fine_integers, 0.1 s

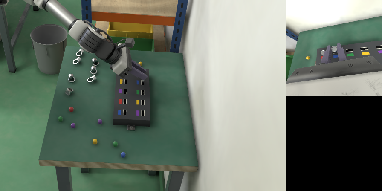R 853 13 873, 78 -10 -62, -13 -99 0, 19. Camera 577 -927 1701, 21 69 -69, 97 -22 8
85315,1288,87307,27745,-1786,13496,1927

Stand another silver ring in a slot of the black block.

85315,1288,86907,27746,-1782,13494,1829
